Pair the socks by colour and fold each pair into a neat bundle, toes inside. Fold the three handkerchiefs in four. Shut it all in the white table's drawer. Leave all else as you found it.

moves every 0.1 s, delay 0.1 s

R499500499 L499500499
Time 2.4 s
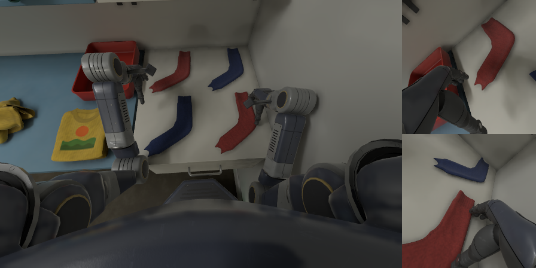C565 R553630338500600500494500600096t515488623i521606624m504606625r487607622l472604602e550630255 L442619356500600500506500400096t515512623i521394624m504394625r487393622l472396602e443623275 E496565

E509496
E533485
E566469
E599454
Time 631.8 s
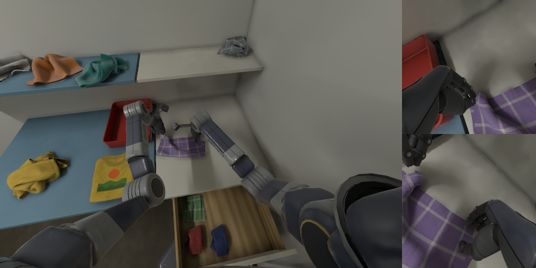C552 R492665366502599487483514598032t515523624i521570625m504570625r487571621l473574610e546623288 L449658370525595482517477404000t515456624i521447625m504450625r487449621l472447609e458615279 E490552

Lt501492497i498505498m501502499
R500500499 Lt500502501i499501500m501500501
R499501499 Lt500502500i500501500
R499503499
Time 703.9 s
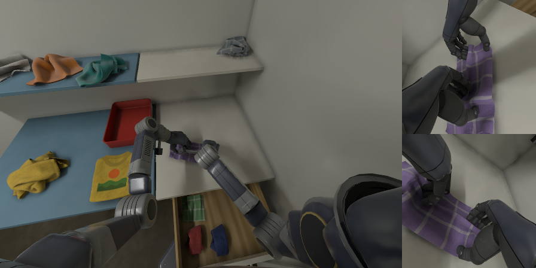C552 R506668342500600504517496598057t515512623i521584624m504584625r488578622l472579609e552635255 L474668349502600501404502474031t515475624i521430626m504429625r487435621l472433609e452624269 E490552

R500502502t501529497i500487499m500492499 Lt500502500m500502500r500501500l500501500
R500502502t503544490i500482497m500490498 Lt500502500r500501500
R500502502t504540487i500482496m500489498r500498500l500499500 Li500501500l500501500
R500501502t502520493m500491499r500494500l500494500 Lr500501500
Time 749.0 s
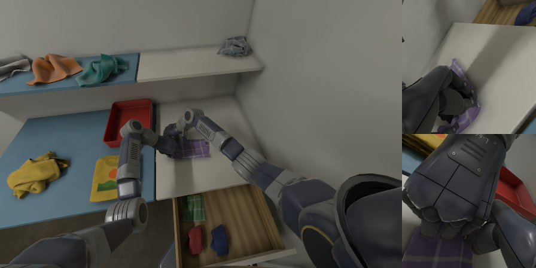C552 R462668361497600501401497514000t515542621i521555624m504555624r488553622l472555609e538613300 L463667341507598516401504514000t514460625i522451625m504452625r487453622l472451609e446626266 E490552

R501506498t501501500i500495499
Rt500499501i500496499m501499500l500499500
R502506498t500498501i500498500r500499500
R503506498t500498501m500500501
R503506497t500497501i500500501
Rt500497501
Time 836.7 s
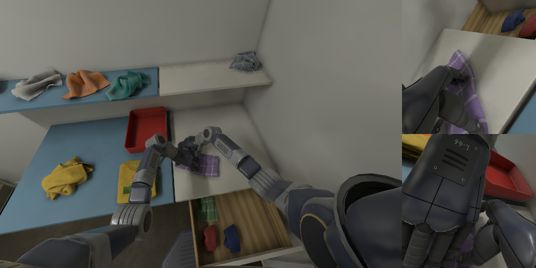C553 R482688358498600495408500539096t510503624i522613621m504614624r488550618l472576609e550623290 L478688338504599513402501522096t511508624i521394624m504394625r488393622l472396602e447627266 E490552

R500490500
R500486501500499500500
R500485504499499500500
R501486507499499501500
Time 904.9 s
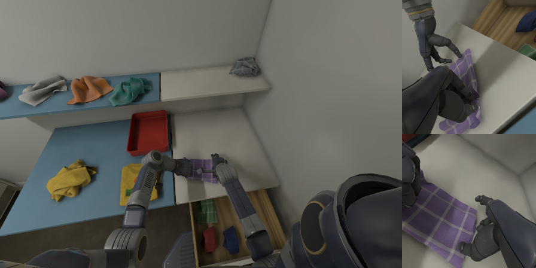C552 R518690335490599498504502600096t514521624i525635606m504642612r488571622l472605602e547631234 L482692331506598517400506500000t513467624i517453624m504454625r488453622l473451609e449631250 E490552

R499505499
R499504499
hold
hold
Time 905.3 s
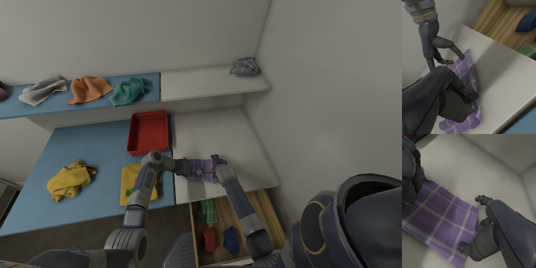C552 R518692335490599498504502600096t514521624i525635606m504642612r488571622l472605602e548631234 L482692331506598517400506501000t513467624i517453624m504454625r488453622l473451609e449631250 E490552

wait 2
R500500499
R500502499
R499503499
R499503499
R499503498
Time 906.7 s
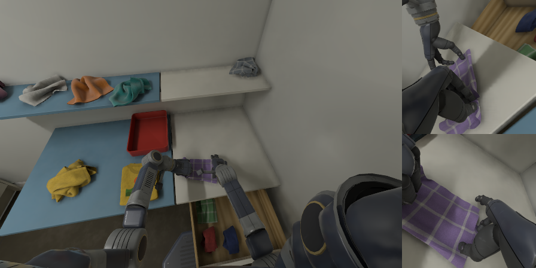C552 R516694337490599498503502600096t514521624i525635606m504642612r488571621l472605602e546632237 L480693332506598517400506500000t513467624i517453624m504454625r488453622l473451609e448632252 E490552

R498504499498499501500
R499504498498499501500
R499504498498498502500
R498504498498498501500r500503501
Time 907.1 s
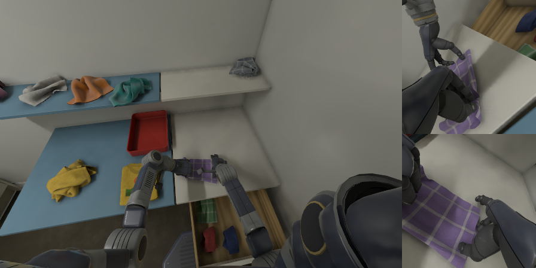C552 R516694337489599497502503600096t514520624i525635606m504642612r488570621l472605602e547633238 L480693332506598517400506500000t513467624i517453624m504454625r488453622l473451609e448632252 E490552

R498504497498499501500r500505502
R498504497r500507503
Rr499508503
hold
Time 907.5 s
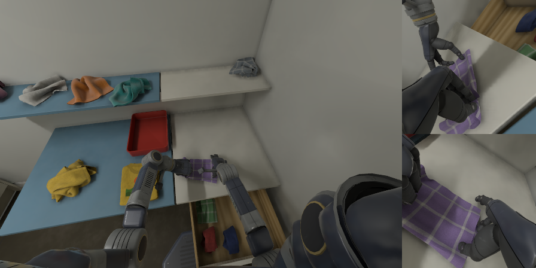C552 R516694337488599495500505600096t514521624i525635606m504642612r488570621l472605602e547633238 L480693332506598517400506500000t513467624i517453624m504454625r488453622l473451609e448632252 E490552

Rr499510503
Rr499512502
Rr499513502
R498505497500500501500r499514502
hold
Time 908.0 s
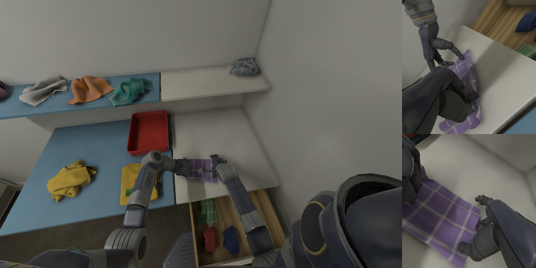C552 R516694337488599496500504600096t514521624i525635606m504642612r487573621l472605602e547633238 L480693332506598517400506500000t513467624i517453624m504454625r488453622l473451609e448632252 E490552

R499506497500500501500r500509502
R499506498500499500500r500505502
R499506498500499500500r500501502
R499506498499500501500r499498502
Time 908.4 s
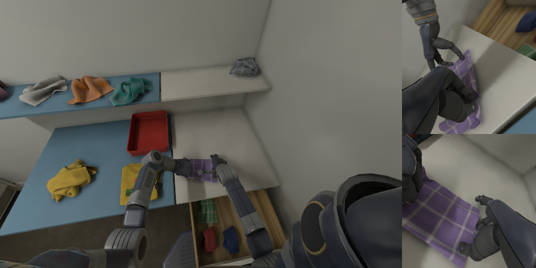C552 R516694337489599498500502600096t514521624i525635606m504642612r488575622l472605602e546632237 L480693333506598517400506500000t513467624i517453624m504454625r488453622l473451609e448632252 E490552

Rr499497502
Rr499495501
Rr499495500
Rt499493500r499496498
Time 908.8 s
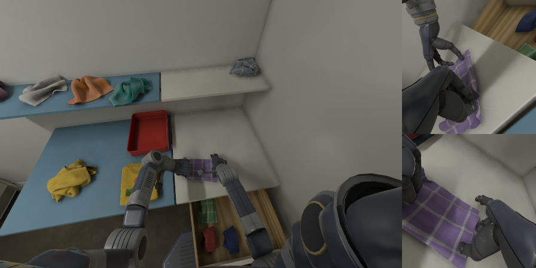C552 R516693337488599499500501600096t514521624i525635606m504642612r487572623l472605602e546632237 L480693332506598517400506500000t513467624i517453624m504454625r488453622l473451609e448631252 E490552

Rt497484500r500497497
Rr500501497
R499505496r501503500
Rr500504502
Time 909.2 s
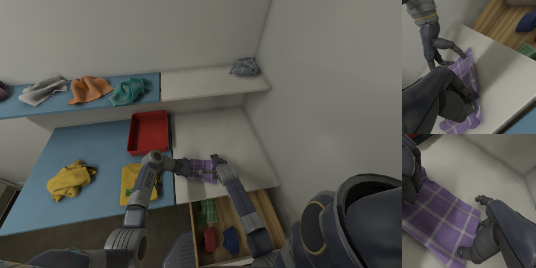C552 R518693336488599498501502600096t513511624i525635606m504642612r487569619l472605602e548631235 L482692331506598517400506500000t513467624i517453624m504454625r488453622l473451609e449631251 E490552

hold
hold
Rr500504502
Rr500506503
Rr500507503
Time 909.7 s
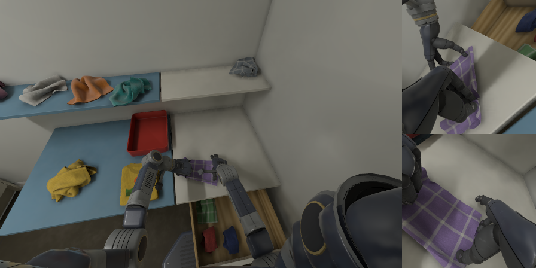C552 R516694337488599498500502600096t512507624i525635606m504642612r488570621l472605602e546632237 L480693332506598517400506500000t513467624i517453624m504454625r488453622l473451609e448632252 E490552

Rr499508503
Rr499510502
Rr498511502
Rr498513502
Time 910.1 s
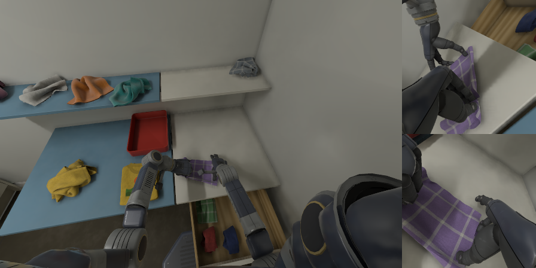C552 R516694337488599498501502600096t512505624i525635606m504642612r488571622l472605602e546632237 L480693332506598517400506500000t513467624i517453624m504454625r488453622l473451609e448632252 E490552

R499503498r498513502
R499500498
R499498498r499507501
R499497498r500498500
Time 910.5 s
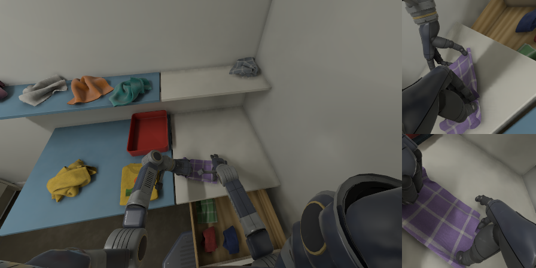C552 R516693337488599498501502600096t512505624i525635606m504642612r487579623l472605602e546632237 L480693332506598517400506500000t513467624i517453624m504454625r488453622l473451609e448632252 E490552

Rr501492499
R499498499r501491499
Rr501494499
hold
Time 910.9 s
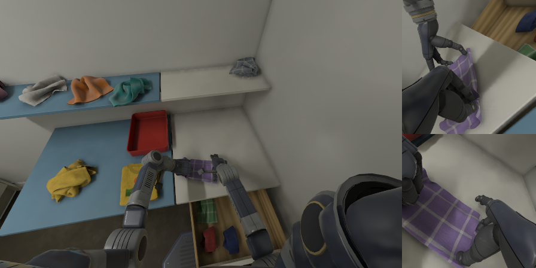C552 R518691335488599497501503600096t512505624i525635606m504642612r487574622l472605602e548631235 L482692331506598517400506500000t513467624i517453624m504454625r488453622l473451609e449631250 E490552

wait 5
Rr500496500
Rt502512501
Rt502514501
Rt502513500
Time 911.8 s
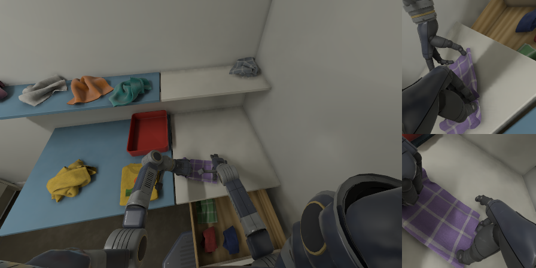C552 R518691335488599497501503600096t512510625i525635606m504642612r488569622l472605602e548631235 L482692331506598517400506500000t513467624i517453624m504454625r488453622l473451609e449631250 E490552

Rt502508499
Rt501505499
hold
hold
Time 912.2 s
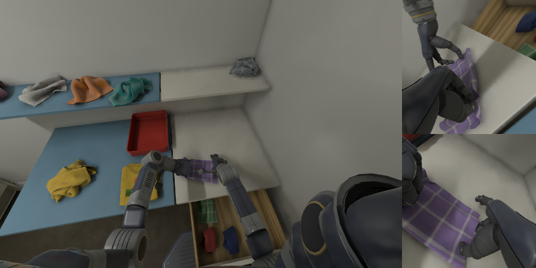C552 R518691335488599497501503600096t514522624i525635606m504642612r488568622l472605602e548631235 L482692331506598517400506500000t513467624i517453624m504454625r488453622l473451609e449631250 E490552

hold
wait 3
R500500499501500500500
R501500500
R501501500501500500500
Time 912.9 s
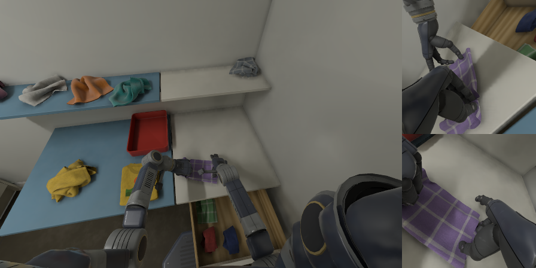C552 R518691335487599498501502600096t514523624i525635606m504642612r488568622l472605602e547631234 L482692331506598517400506500000t513467624i517453624m504454625r488453622l473451609e449631250 E490552

R500502499502500500500
R499503498
R499503499
hold
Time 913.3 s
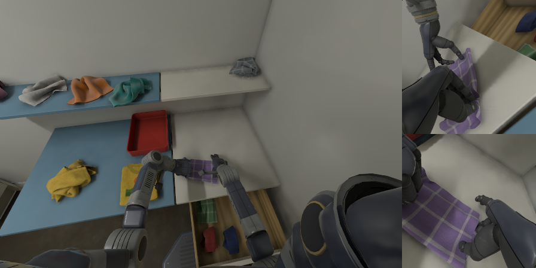C552 R518692335487599500501501600096t514523624i525635606m504642612r488568622l472605602e547631234 L482692331506598517400506500000t513467624i517453624m504454625r488453622l473451609e449631250 E490552

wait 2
R500501498
R499502498
R499503499
hold
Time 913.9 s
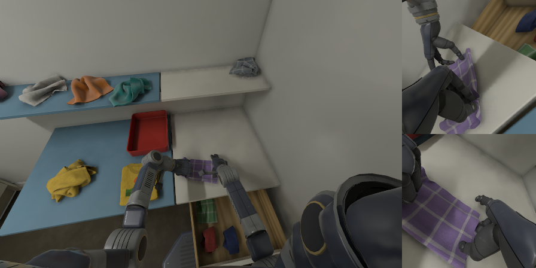C552 R518693335487599500501500600096t514523624i525635606m504642612r488568622l472605602e547631234 L482692331506598517400506500000t513467624i517453624m504454625r488453622l473451609e449631250 E490552

R499503498
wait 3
Rt498485500
Rt498484500
hold
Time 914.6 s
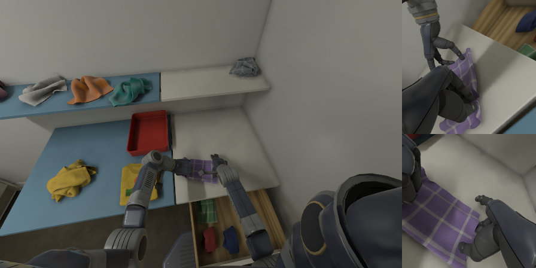C552 R516694337487599500500500600096t514521624i525635606m504642612r488568622l472605602e546632236 L480693332506598517400506500000t513467624i517453624m504454625r488453622l473451609e448632252 E490552

hold
Rt499495500
hold
hold
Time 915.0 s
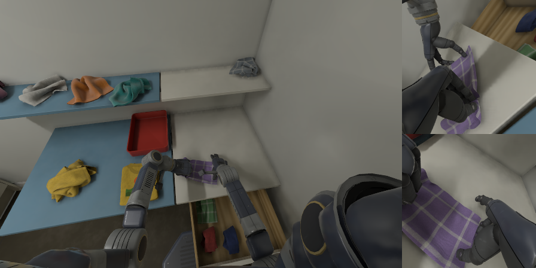C552 R518693336487599500501500600096t513508624i525635606m504642612r488567621l472605602e547631234 L482692331506598517400506500000t513467624i517453624m504454625r488453622l473451609e449631251 E490552

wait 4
Rt496484499
Rt496481499
Rt496481497
Rt497487496
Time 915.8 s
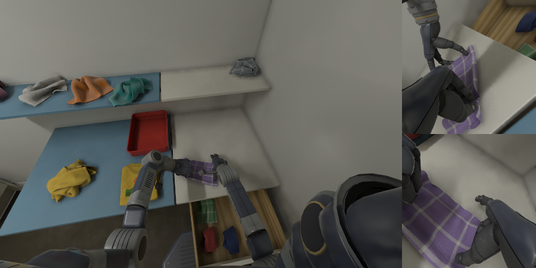C552 R518693336487599500501501600096t511497625i525635606m504642612r488567621l472605602e547631234 L482692331506598517400506501000t513467624i517453624m504454625r488453622l473451609e449631251 E490552

hold
Rr499502501
Rr499503501
R499503498499500500500r498504501
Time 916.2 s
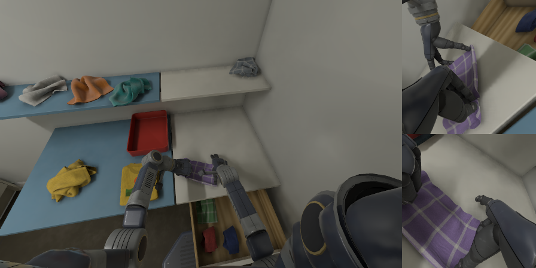C552 R518693336488599500501500600096t508485621i525635606m504642612r488567621l472605602e547631234 L482692331506598517400506501000t513467624i517453624m504454625r488453622l473451609e449631251 E490552

hold
Rr499505502
hold
Rr500506502
R500503498r501506502
hold
R499503498500500500500r501506502
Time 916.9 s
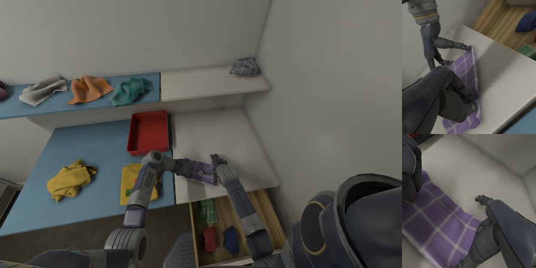C552 R516694337488599500500500600096t508484621i525635606m504642612r487568621l472605602e546632236 L480693332506598517400506500000t513467624i517453624m504454625r488453622l473451609e448632252 E490552

R499503498501500500500
R499503498501500501500r499506502
R499503498502500501500r497505502
R499504498r496505501
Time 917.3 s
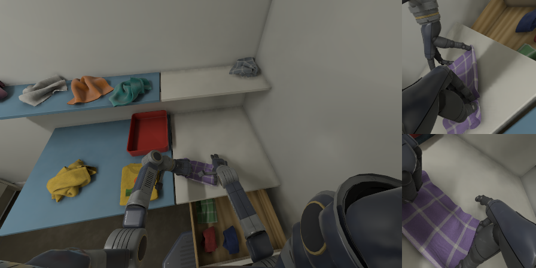C552 R516694337488599501500499600096t508484620i525635606m504642612r489569622l472605602e545632235 L480693332506598517400506500000t513467624i517453624m504454625r488453622l473451609e448632252 E490552

R499504498501500500500r496504500
R500504498501500500500r498503500
Rr500501500
Rr502500500
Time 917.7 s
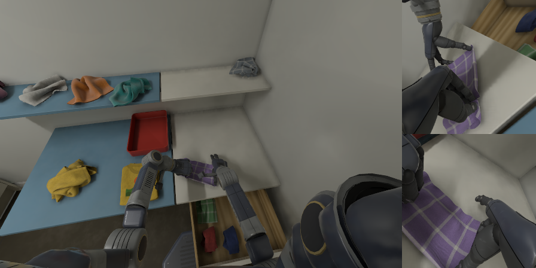C552 R516694337488599504500496600096t508483620i525635606m504642612r485569622l471605602e545632234 L480693332506598517400506500000t513467624i517453624m504454625r488453622l473451609e448632252 E490552

Rr502499500
Rt499494497
hold
hold
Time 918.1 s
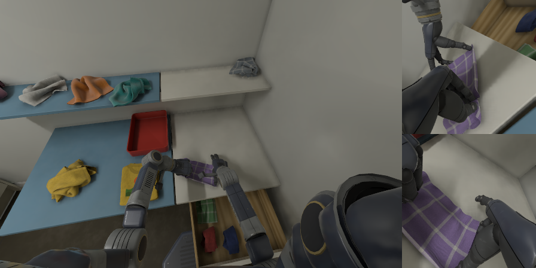C552 R518693335488599504501496600096t508481619i525635606m504642612r488568621l472605602e546631232 L482692331506598517400506501000t513467624i517453624m504454625r488453622l473451609e449631251 E490552

Rt499498499r500499501
Rr499499501
Rr499499502
hold
Rr499500501
Rr499501500
Rr500502499
Rr500503498
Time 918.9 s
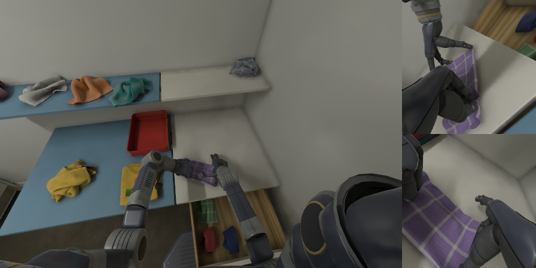C552 R518693336488599505501495600096t507477617i525635606m504642612r487567622l472605602e546631232 L482692331506598517400506500000t513467624i517453624m504454625r488453622l473451609e449631251 E490552

Rr501503498
hold
Rr501500501
Rr500499502
R498497499r500498502
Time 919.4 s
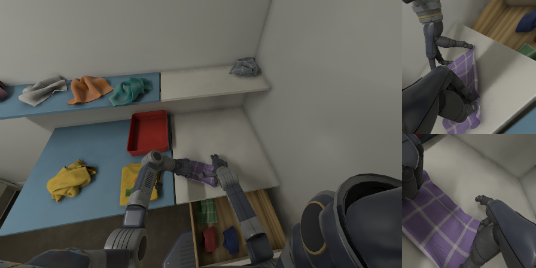C552 R518694335488599504501496600096t507477617i525635606m504642612r488570620l472605602e546631232 L482692331506598517400506500000t513467624i517453624m504454625r488453622l473451609e449631251 E490552

R498494498r499497502
R499492499r499498501
R499492499r499500500
R499492499r500501499
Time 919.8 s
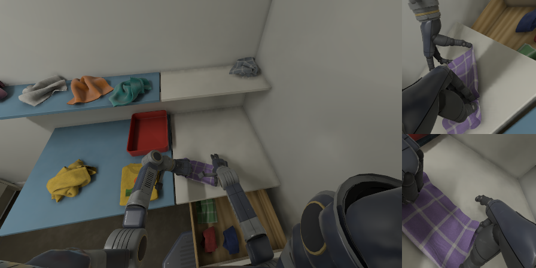C552 R518691335488599504501496600096t507477617i525635606m504642612r487567622l472605602e546630231 L482692331506598517400506500000t513467624i517453624m504454625r488453622l473451609e449631250 E490552

R499492499
hold
hold
hold
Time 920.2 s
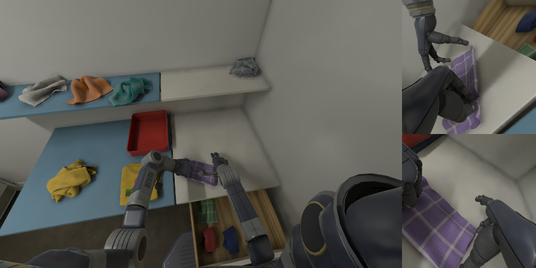C552 R518688335488599504501496600096t507477617i525635606m504642612r487568621l472605602e546630231 L482692331506598517400506500000t513467624i517453624m504454625r488453622l473451609e449631250 E490552

Rr500511500l497506496
Rt501509504r501516502
Rt503517506r501517502l497506496
Rr500517500l498505496
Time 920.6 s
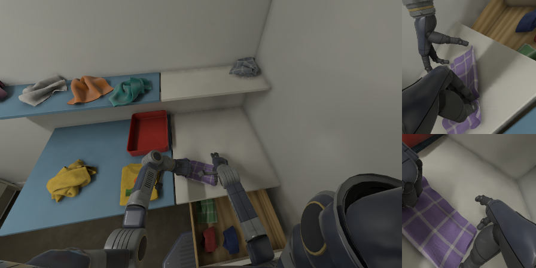C552 R518688335488599504501496600096t507479618i525635606m504642612r487577622l470608600e546630231 L482692331506598517400506500000t513467624i517453624m504454625r488453622l473451609e449631250 E490552

Rt502511503r499517499l498505496
Rr498517498
Rr498517496
Rr499517495
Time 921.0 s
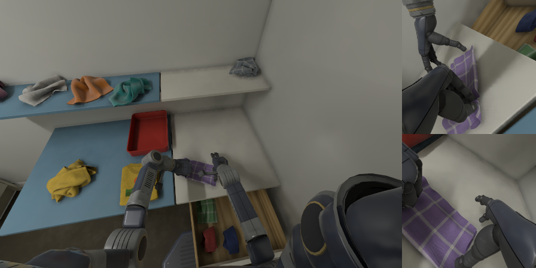C552 R518688335488599504501496600096t510495623i525635606m504642612r487599622l468613596e546630231 L482692331506598517400506500000t513467624i517453624m504454625r488453622l473451609e449631250 E490552

Rr499517494
Rr499515494
Rr499512495
Rr499509496
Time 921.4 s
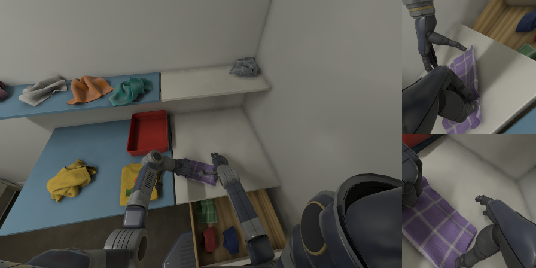C552 R518688335488599504501496600096t510495624i525635606m504642612r485622615l467614595e546630231 L482692331506598517400506500000t513467624i517453624m504454625r488453622l473451609e449631250 E490552

R499499499r500507497
R498497498r500505497
R496494498t500501500
R494492498
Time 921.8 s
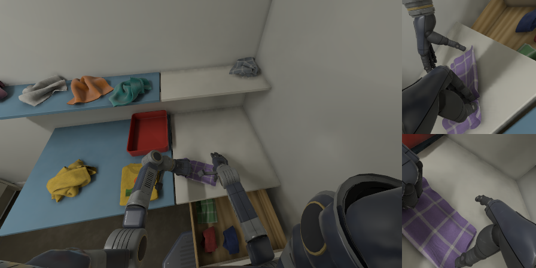C552 R518688335488599504501496600096t510495624i525635606m504642612r485630611l467614595e546630231 L482692331506598517400506500000t513467624i517453624m504454625r488453622l473451609e449631250 E490552

R493492498
R491495498501503501500t501500500
R489498499501507502500t502500500
R487500499502510503500
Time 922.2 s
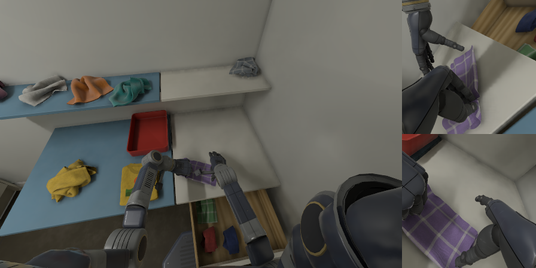C552 R515685335487599505503496600096t510496624i525635606m504642612r485631610l467614595e546630231 L482692331506598517400506500000t513467624i517453624m504454625r488453622l473451609e449631250 E490552

R485501500502511504500
R486502500502511504500t501500500
R489502501502511503500
R491504499501508502500
